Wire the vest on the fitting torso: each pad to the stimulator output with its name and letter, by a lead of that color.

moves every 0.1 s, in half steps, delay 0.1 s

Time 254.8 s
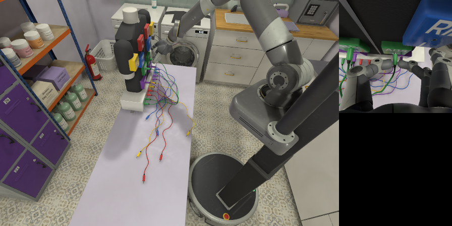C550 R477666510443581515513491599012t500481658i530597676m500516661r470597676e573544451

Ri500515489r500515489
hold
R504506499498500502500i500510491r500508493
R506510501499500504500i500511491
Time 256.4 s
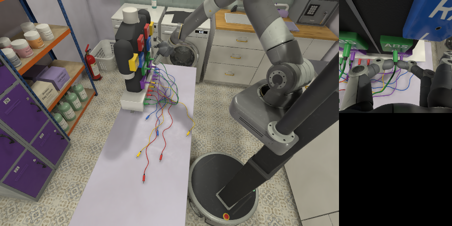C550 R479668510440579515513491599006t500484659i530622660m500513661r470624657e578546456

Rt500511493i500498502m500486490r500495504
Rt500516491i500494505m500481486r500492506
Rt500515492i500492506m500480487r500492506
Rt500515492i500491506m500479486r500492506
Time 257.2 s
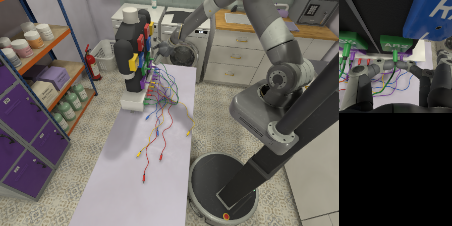C550 R479668510440579515513491599001t500486657i530611668m500510659r470611667e578547456

R473498497i500494503r500492505
R475500497i500495503r500492504
R473498497t500518489i500495502r500492504
R471498498
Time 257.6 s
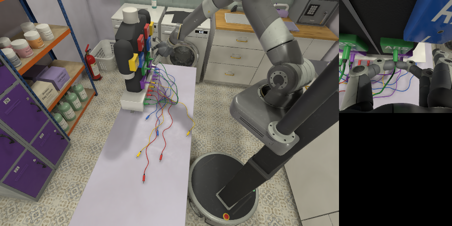C550 R478669510440579516514491599000t500487657i530601673m500510659r470601673e576547455

R473498497
R485496499i500496501r500497501
R498496500
R500496502
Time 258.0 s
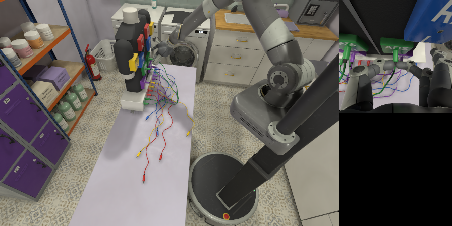C550 R478669510440579516514491599000t500487657i530597675m500510659r470596675e577547456

R500496502
hold
hold
R498496502t500516490i500503499m500475483r500503499
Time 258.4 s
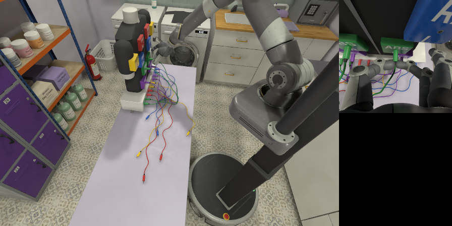C550 R478668510440579515513491599000t500487657i530594676m500510659r470594676e577547456

Rt500506495i500512494m500488491r500512494
Rt500495500i500522488m500504499r500522488
R498498502t500491502i500521487m500510501r500521487
Rt500491501i500516489m500512501r500516489
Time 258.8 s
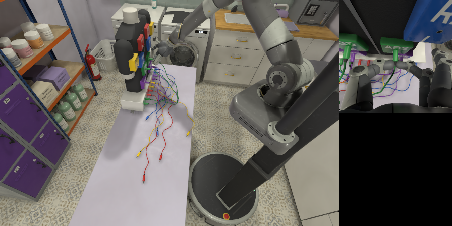C550 R478668510440579515513491599001t500486657i530605671m500510659r470604671e577547456

Rt500492501i500512490r500512490
Rt500496500m500504501r500508494
Rt500499500i500505496
R507494496t500501500m500499500
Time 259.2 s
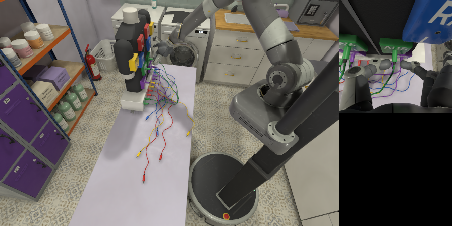C550 R478668510440579515513491599021t500477658i530622658m500521660r470623658e577547456

R519484492502498500500
R532472479506490501500
R547466462512478500500
R556462443516470497500
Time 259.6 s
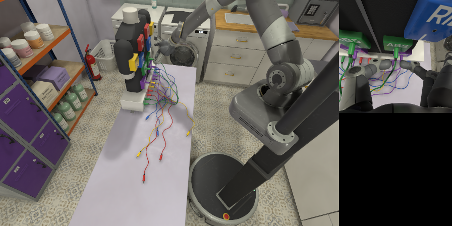C550 R481665508440578515510489599020t500477658i530625657m500521660r470625657e582543456

R557466423519466494500
R551476404521464494500
R543488393523462493500
R533500391523462493500
